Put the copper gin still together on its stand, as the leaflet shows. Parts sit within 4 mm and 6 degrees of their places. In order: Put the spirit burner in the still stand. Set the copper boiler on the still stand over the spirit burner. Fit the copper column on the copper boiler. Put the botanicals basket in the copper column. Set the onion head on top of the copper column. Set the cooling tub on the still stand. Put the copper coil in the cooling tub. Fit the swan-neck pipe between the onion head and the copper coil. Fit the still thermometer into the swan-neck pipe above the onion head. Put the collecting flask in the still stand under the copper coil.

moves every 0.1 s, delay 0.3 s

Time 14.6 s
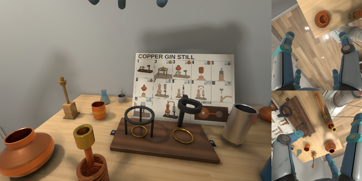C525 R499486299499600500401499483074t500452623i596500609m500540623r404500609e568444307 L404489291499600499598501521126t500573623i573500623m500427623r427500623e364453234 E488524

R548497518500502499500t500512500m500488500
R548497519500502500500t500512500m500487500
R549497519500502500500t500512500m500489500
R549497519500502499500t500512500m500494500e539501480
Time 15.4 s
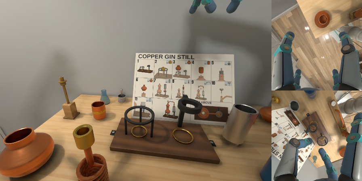C525 R542485316500600500401500489023t500479623i596500609m500515624r404500609e608449298 L404489291499600499598501521126t500573623i573500623m500427623r427500623e364453234 E488524

R547503518500502500500t500512495i499500501m500487492r501500501
R548504518500502499500t500519489i496500503m500479482r501500501
R548506518500502499500t500522484m500474475r504500503
R546510518501502500500t500492504i502500498m500512506r497500497
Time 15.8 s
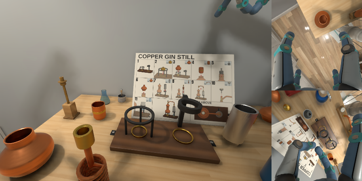C525 R563485325499600499400499492002t500488620i595500610m500503618r407500611e621451289 L404489291499600499598501521126t500573623i573500623m500427623r427500623e364452234 E488524

R545515518501502500500t500493505m500515508
R544520517500503499500i504500497m500514507e511503486
R541524516
R539527516501502500500
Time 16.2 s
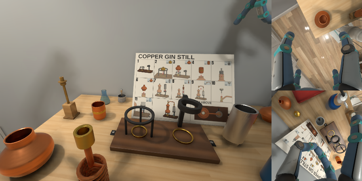C525 R584490333499600500400499495000t500490620i593500611m500503618r408500612e630453280 L404489291499600499598501521126t500573623i573500623m500427623r427500623e364452234 E488524

R536532514501502500500
R533536512501502500500
R528539511500502500500t500501499m500499500
R525542510500502500500
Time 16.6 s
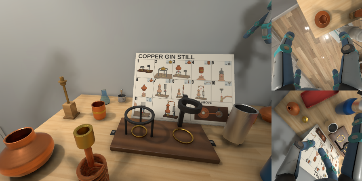C525 R602501341500600500400500499015t500486624i596500609m500514623r404500609e634455276 L404489291499600499598501521126t500573623i573500623m500427623r427500623e364452234 E488524

R521544508500502500500t500501500
R518546506501502499500
R514548505501502499500
R510548504500502500500
